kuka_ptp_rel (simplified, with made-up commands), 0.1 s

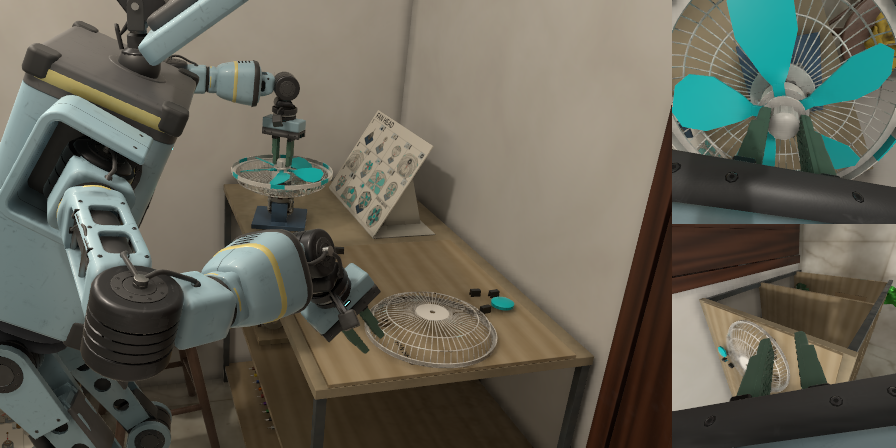R joints 83 75 -72 130 55 -56 127, 476 -291 174, 56 22 -80, -72 -33 -60, 23. L joints 61 89 -41 86 90 -87 -124, 390 634 182, -1 0 -100, -87 50 0, 29. Torso joints 438. Base. Camera 262 -1235 754, 14 92 -37, 99 -13 7

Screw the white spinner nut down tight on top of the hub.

L: PTP_REL {A1 -0.18, A2 -0.22, A3 0.37, A4 -0.35, A5 0.06, A6 -0.43, A7 -12.30}
L: GRIP(0.0)
